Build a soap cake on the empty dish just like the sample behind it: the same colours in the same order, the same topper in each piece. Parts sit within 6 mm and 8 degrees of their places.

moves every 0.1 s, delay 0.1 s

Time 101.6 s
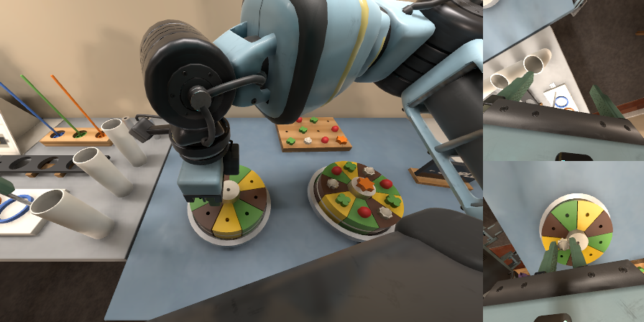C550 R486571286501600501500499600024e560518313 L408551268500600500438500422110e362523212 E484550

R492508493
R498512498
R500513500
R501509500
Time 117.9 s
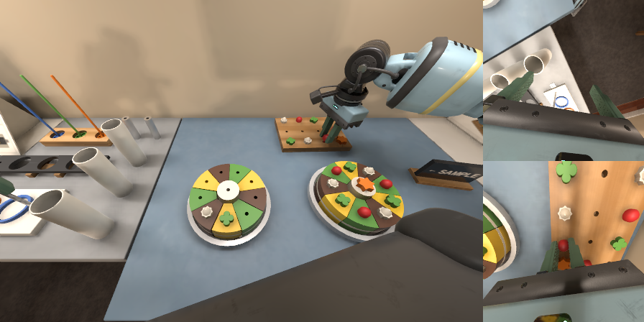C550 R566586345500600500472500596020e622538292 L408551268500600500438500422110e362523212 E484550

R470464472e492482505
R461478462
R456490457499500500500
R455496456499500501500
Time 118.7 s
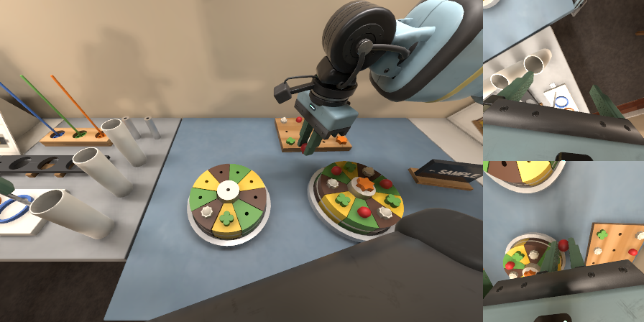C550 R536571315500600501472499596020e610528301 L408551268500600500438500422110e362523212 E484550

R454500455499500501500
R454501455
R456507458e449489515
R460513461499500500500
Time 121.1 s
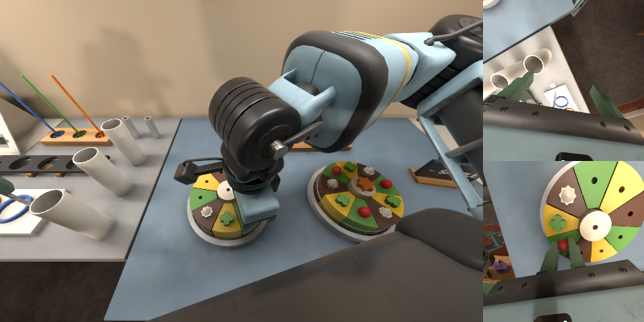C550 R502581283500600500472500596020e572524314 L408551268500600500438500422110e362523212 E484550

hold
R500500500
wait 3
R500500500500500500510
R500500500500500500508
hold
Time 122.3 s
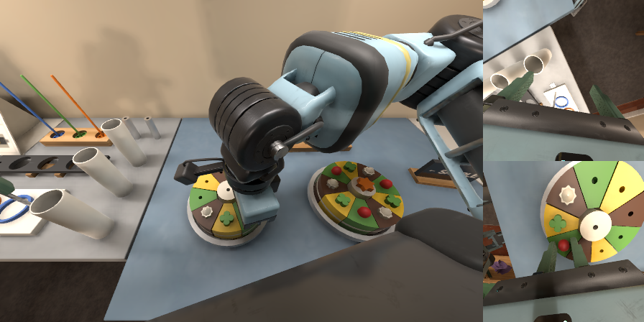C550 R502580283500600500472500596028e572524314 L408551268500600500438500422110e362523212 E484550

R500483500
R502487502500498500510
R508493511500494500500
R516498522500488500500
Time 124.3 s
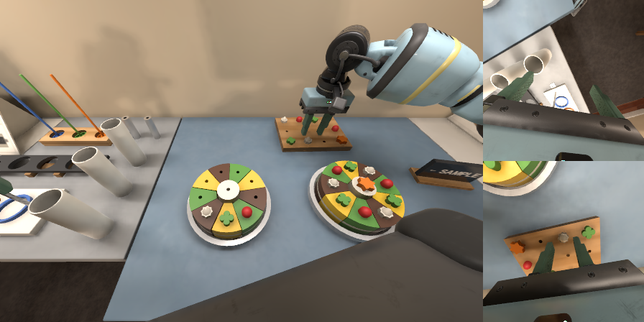C550 R553581345500600500400500498038e614537299 L408550268500600500438500422110e362523212 E484550

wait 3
R500505500500499500500
R501511500
R501515500
R500515500
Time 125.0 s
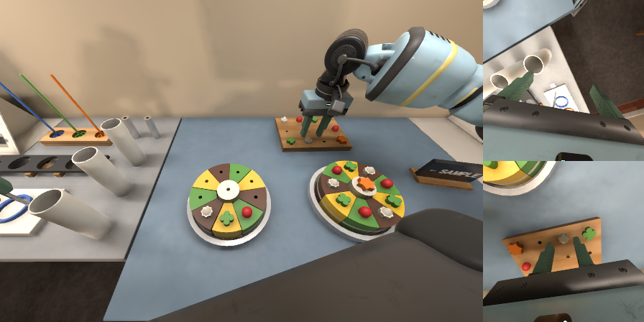C550 R553583345500600500400500497038e614538299 L408550268500600500438500422110e362523212 E484550

R500512500
R500510500500500500482
R500506500
R500503500
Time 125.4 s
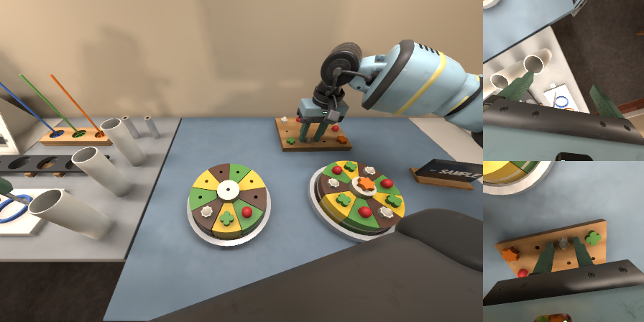C550 R553589345500600500400500497031e614540299 L408550268500600500438500422110e362523212 E484550

hold
hold
R500490500500500500495
R498476498
R489460489e496482502
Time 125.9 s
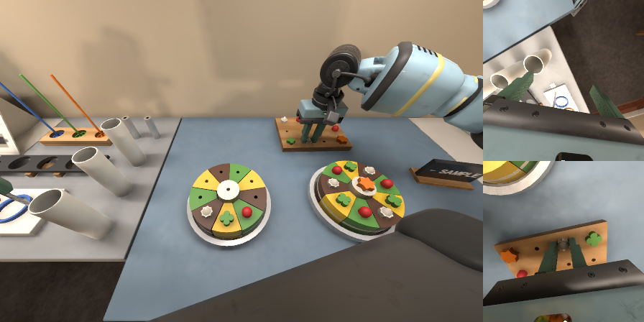C550 R553588345500600500400500497024e614540299 L408550268500600500438500422110e362523212 E484550

R480455477500501500500
R468465463
R460482453
R457493449499500500500
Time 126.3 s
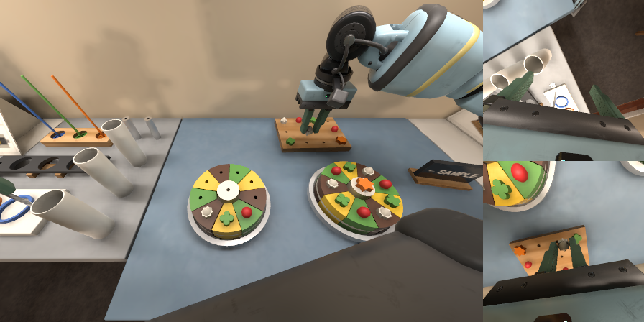C550 R545573336500600501400500498024e612534301 L408551268500600500438500422110e362523212 E484550

R456498447e476491513
R455500447499501501500e469490515
R455501447e464490516
R456504448e458491516
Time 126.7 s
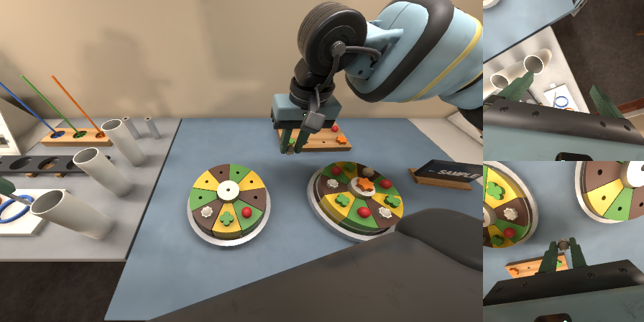C550 R527571314500600501400500499024e601530307 L408551268500600500438500422110e362523212 E484550

R460508453499500500500
R470513464
R480514476499501501500
R491510489
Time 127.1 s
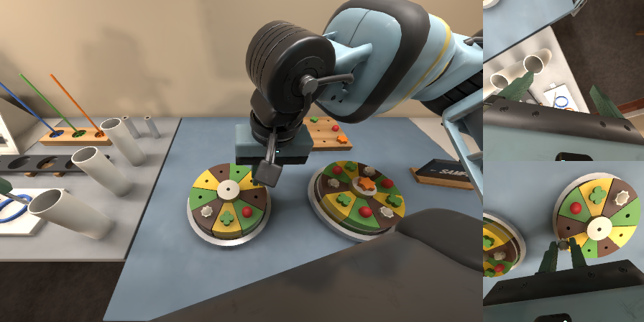C550 R510573295501600501400501499024e584527313 L408550268500600500438500422110e362523212 E484550

hold
hold
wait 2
R500500500
hold
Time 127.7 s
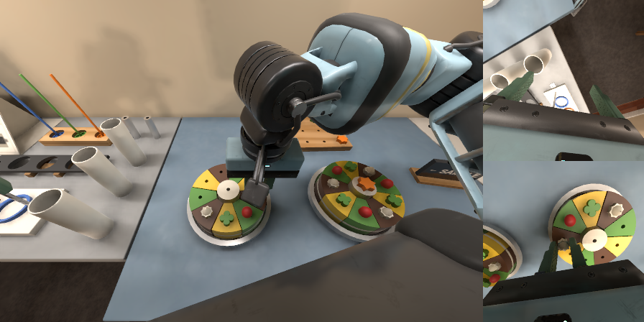C550 R508576292500600500400500500024e581528313 L408550268500600500438500422110e362523212 E484550

hold
R500501500
R500503500500499500500
R500505499
R500506499
R500506500
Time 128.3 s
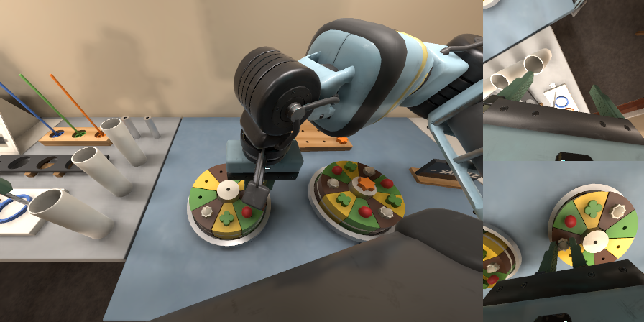C550 R508577292500600500400500499024e581529313 L408550268500600500438500422110e362523212 E484550

R500506500
R500506500
R500506500
R500505500
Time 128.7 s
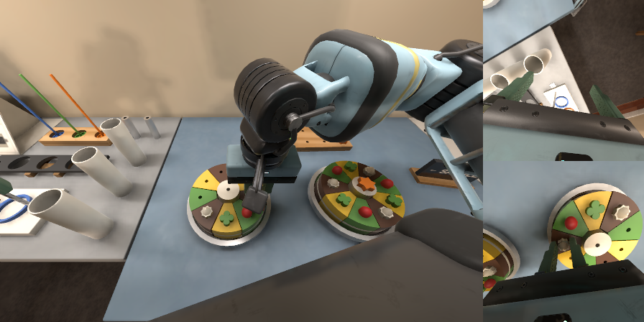C550 R508580292500600500400500499024e581530314 L408550268500600500438500422110e362523212 E484550

hold
R500500500
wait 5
R500500500500500500510
R500500500500500500508
hold
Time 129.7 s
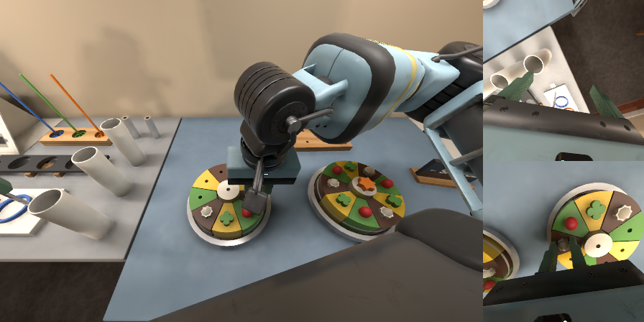C550 R508580292500600500400500499029e581531314 L408550268500600500438500422110e362523212 E484550

hold
R500497500
R500489500
R500481500
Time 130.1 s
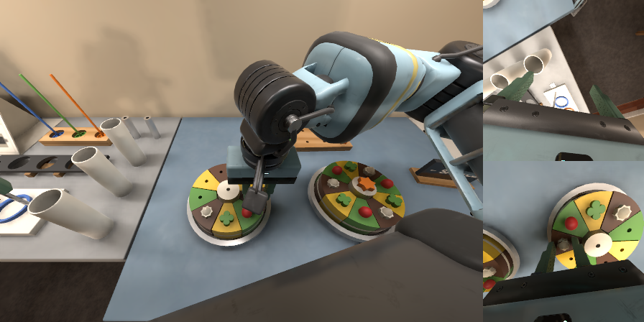C550 R508579291500600500400500499032e581531314 L408550268500600500438500422110e362523212 E484550

R500481500
R502486503500500500509
R506493511
R513498523
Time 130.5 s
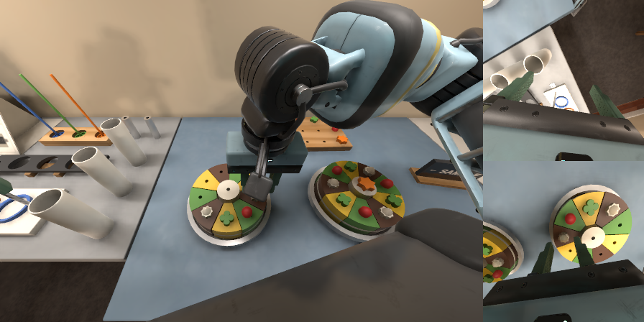C550 R508572292500600500400500499041e582527313 L408550268500600500438500422110e362523212 E484550

R522501537
R528501548
R531500553e531505489
R532501554501499499500
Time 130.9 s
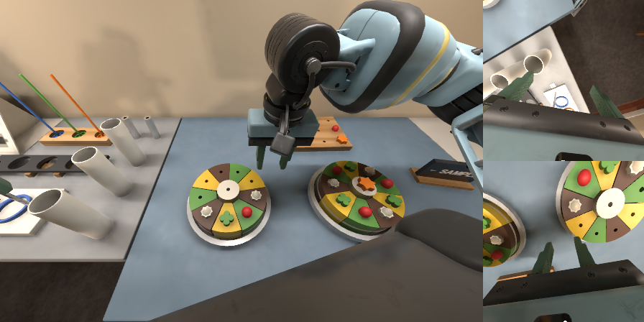C550 R518572309499600499400499499041e592531310 L408550268500600500438500422110e362523212 E484550

R532502555
R532507554
R531516552
R528523546
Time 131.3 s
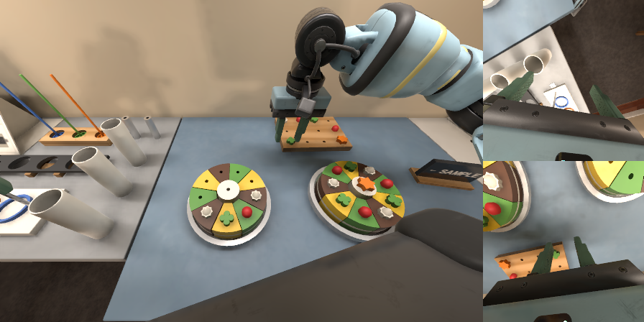C550 R532574332500600499400500498041e602533307 L408550268500600500438500422110e362523212 E484550

R519519533
R511511520
R504505509
hold
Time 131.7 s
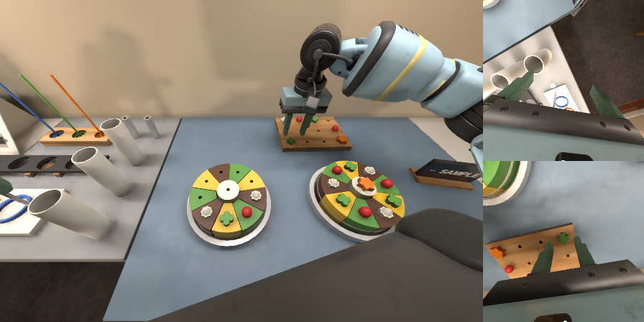C550 R540581344500600499400500498041e604537306 L408550268500600500438500422110e362523212 E484550

hold
hold
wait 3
R500505500500499500500
R501511500
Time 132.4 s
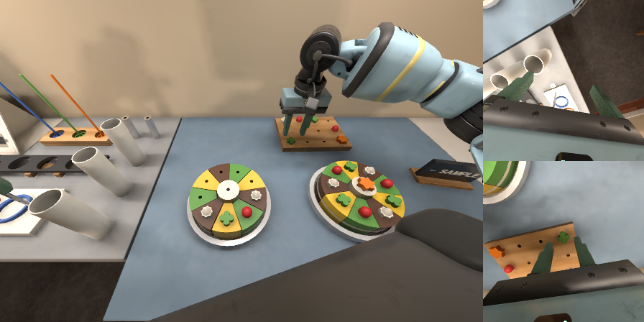C550 R539581344500600500400500498041e605538306 L408550268500600500438500422110e362523212 E484550

R501515500
R500515500e502502499
R500513500
R500509500500500500482
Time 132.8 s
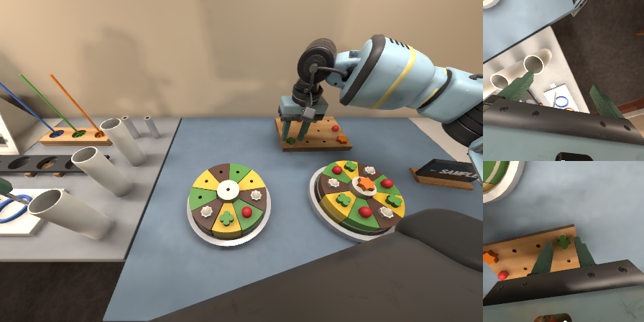C550 R540587344500600500400500497041e605539305 L408550268500600500438500422110e362523212 E484550

R500506500
hold
hold
R500491500
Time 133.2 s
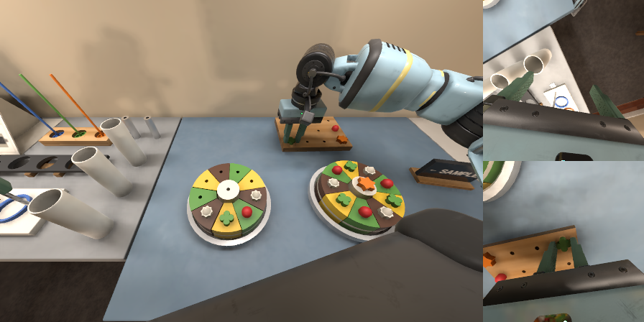C550 R540589345500600500400500497027e605540305 L408550268500600500438500422110e362523212 E484550

R498479498500500500495
R491463490
R484454479
R473461465500501499500
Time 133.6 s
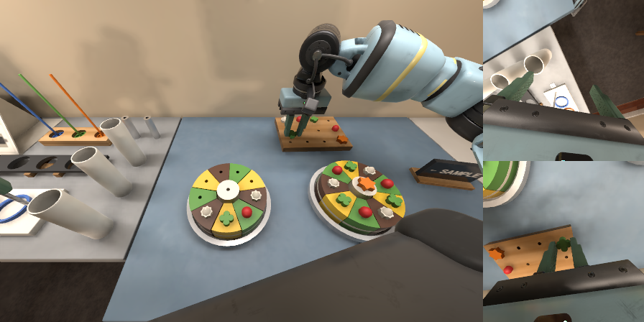C550 R537578341500600500400500497027e604537305 L408550268500600500438500422110e362523212 E484550

R465476455e482485507
R461490450499501500500e479488508
R460496449e475490509
R461500449499501500500
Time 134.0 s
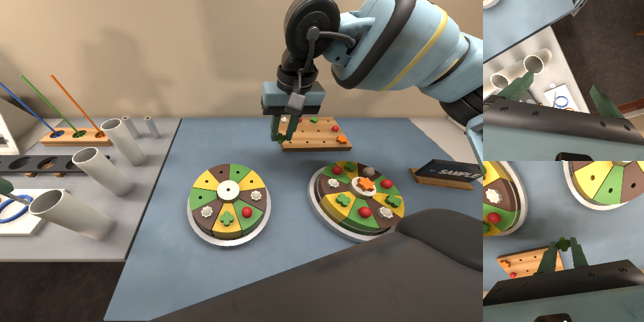C550 R523569323501600501400501499027e597530308 L408550268500600500438500422110e362523212 E484550

R462501451499502500500
R469506460
R478512472
R489516485
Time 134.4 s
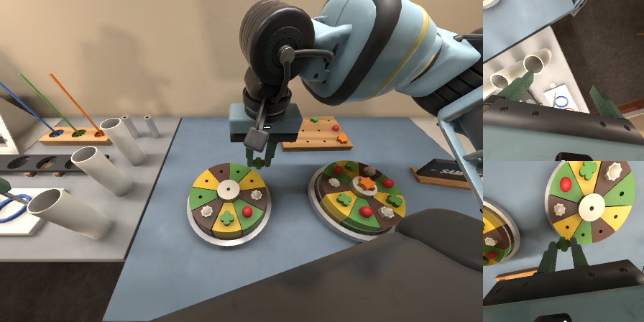C550 R508570304501600500400501501027e584527313 L408550268500600500438500422110e362523212 E484550

R496516495
R500509500
R500503500
hold
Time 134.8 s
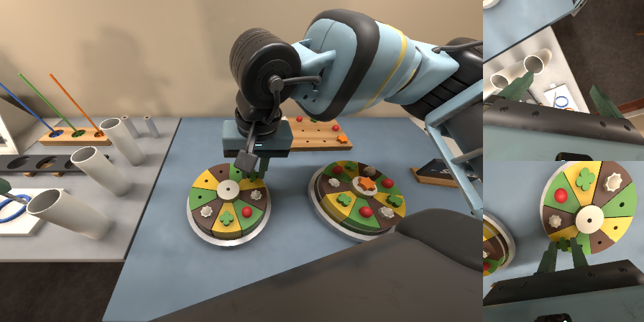C550 R506575302501600500400501501027e581530314 L408550268500600500438500422110e362523212 E484550

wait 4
R500501500
R500503500500499501500
R500505500
R500505500500499500500
R500506500
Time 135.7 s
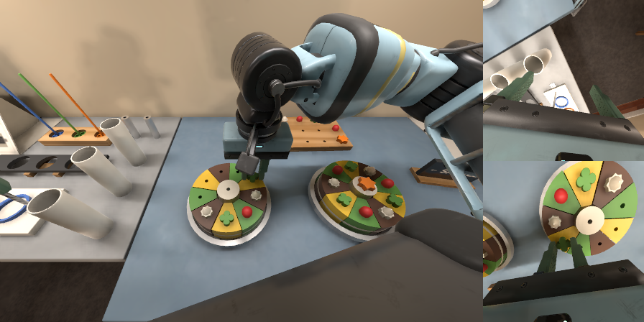C550 R506576302500600500400500500027e581531314 L408550268500600500438500422110e362523212 E484550

R500506500e501500500
R500506500
R500505500
R500505500
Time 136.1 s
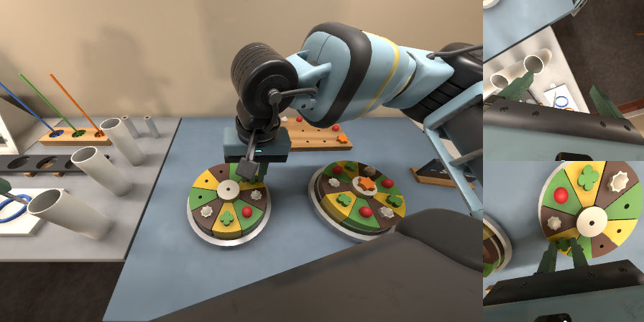C550 R506579302500600500400500499027e581531314 L408550268500600500438500422110e362523212 E484550

hold
hold
R500500500
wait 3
R500500500500500500510
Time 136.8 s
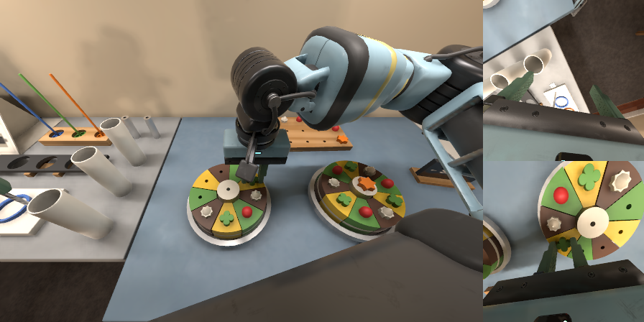C550 R506579302500600500400500499027e581532314 L408550268500600500438500422110e362523212 E484550

R500500500500500500508
hold
hold
R500497500
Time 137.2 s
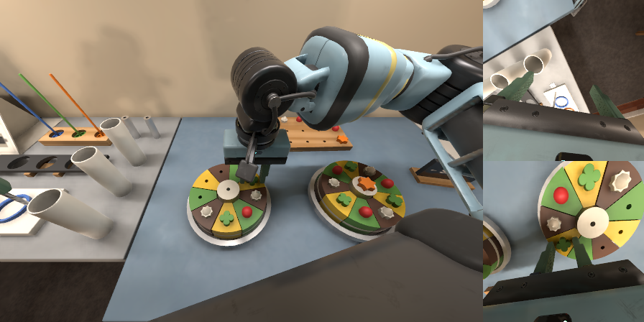C550 R506579302500600500400500499035e581532314 L408550268500600500438500422110e362523212 E484550

R500489500
R500482500
R500483500
R503487503
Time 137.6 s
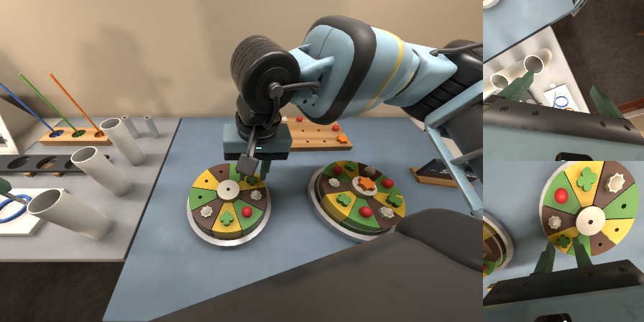C550 R506575302500600500400500499035e581530314 L408550268500600500438500422110e362523212 E484550

R512494510
R523498519
R537500529
R547500536e546505484
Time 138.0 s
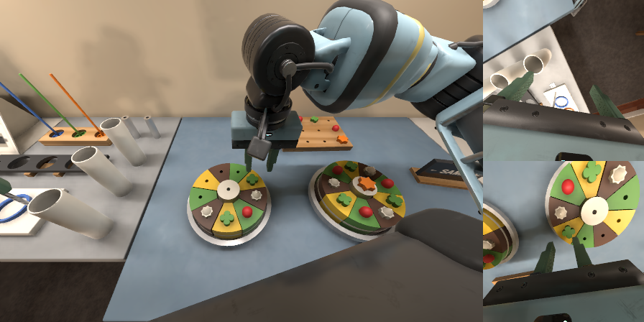C550 R511572306500600500400500499035e587529312 L408550268500600500438500422110e362523212 E484550

R551501540
R552500541
R552501541
R552500541501499500500
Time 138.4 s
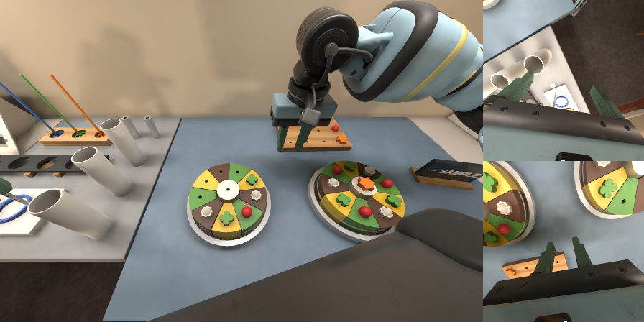C550 R532572322500600499400500499035e605533305 L408550268500600500438500422110e362523212 E484550

R552500540e525503483
R552500541501500499500e520501485
R552501541e515502488
R551506540e511504491
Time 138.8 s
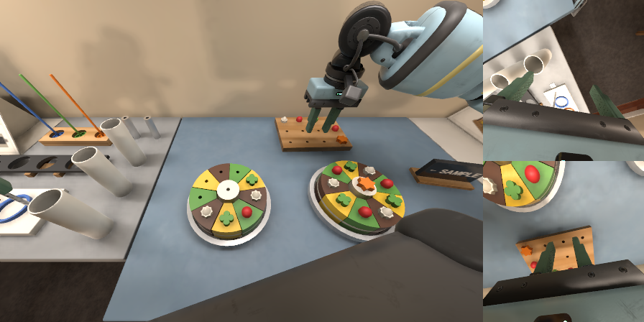C550 R554572339500600500400500498035e616535297 L408550268500600500438500422110e362523212 E484550

R549516539e508507493
R545522535501499499500e505508496
R532520525e502505499
R519513515
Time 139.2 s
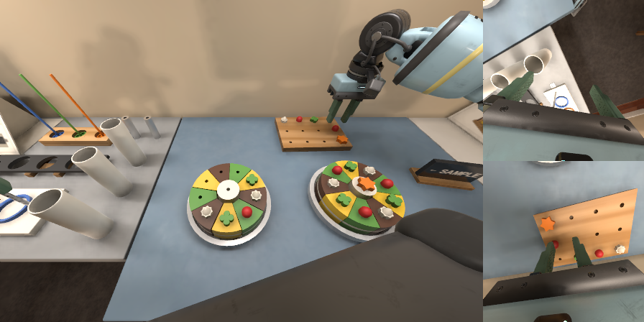C550 R575578355500600500400500498035e620537294 L408550268500600500438500422110e362523212 E484550

R507505507
hold
R499500501
hold
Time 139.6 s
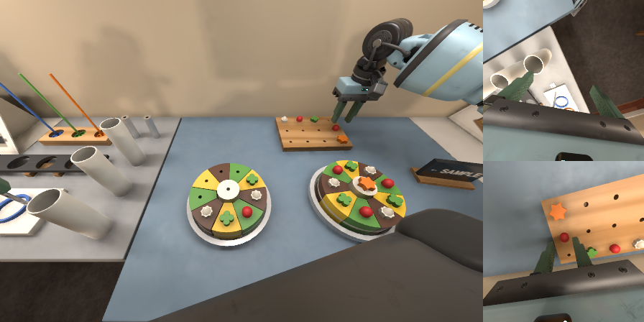C550 R581581359500600500400500498035e620538294 L408550268500600500438500422110e362523212 E484550

hold
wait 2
R499506499
R499512499
R499515499
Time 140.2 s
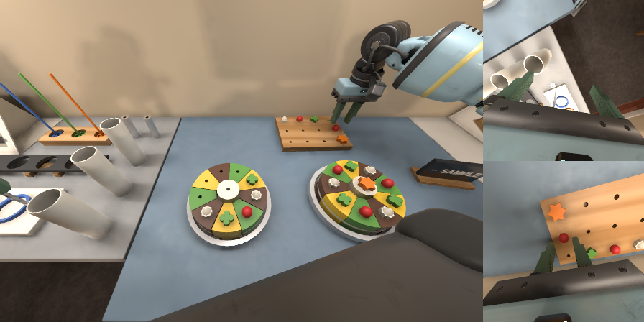C550 R580582359500600500400500498035e620538294 L408550268500600500438500422110e362523212 E484550

R500514500
R500513500
R500510500500500500481
R500506500
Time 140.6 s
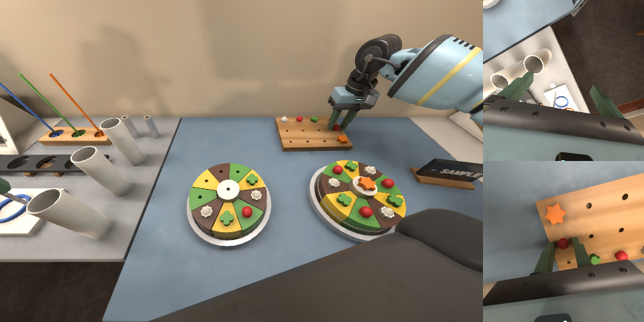C550 R580588359500600500400500498033e620540294 L408550268500600500438500422110e362523212 E484550

R500503500
hold
hold
R500491500500500500495
R498478499
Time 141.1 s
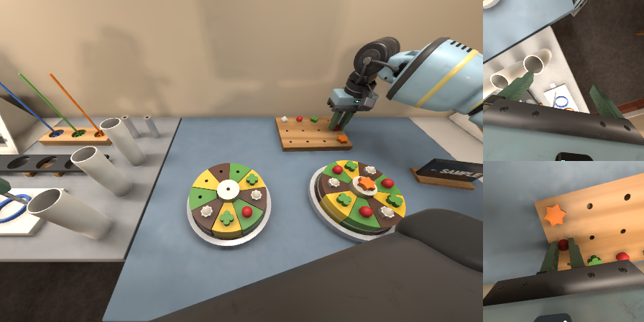C550 R580589359500600500400500498020e620541294 L408550268500600500438500422110e362523212 E484550

R488462493
R477455486
R463465477499500500500
R451479470e489491509
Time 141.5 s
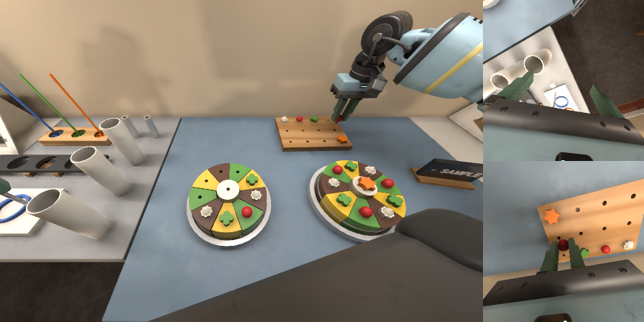C550 R575575356500600501400500498020e619536295 L408550268500600500438500422110e362523212 E484550

R445492467e487493511
R444498465e484495513
R444500465e480496513
R444500466e475495516
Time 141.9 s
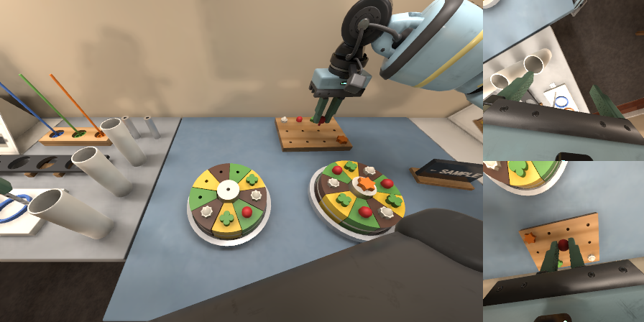C550 R553570342501600500400501498020e613534299 L408550268500600500438500422110e362523212 E484550

R443500465499500501500e471494517
R444500464
R445500465
R444500465
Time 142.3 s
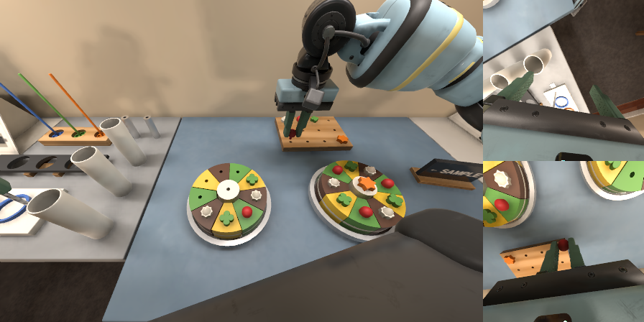C550 R530569328501600500400501498020e601531307 L408550268500600500438500422110e362523212 E484550

R445500466e454493515
R447501467e453493512
R458504474e461496508
R470509481e472500505
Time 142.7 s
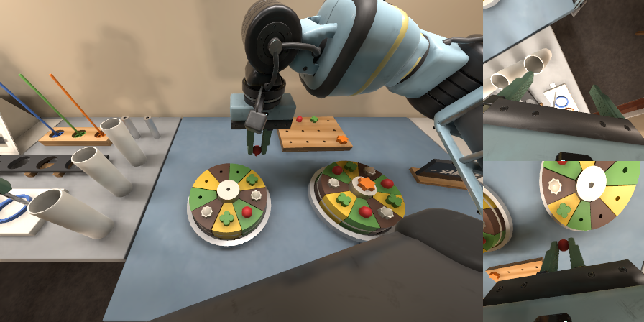C550 R506570314501600500400501498020e581529313 L408550268500600500438500422110e362523212 E484550

R484512491
R495514497
R500509500
hold
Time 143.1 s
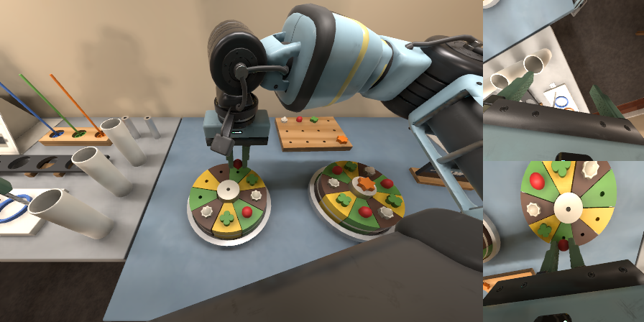C550 R498575309500600500400500498020e573530315 L408550268500600500438500422110e362523212 E484550

hold
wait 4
R500501500
R500503500
R500504499
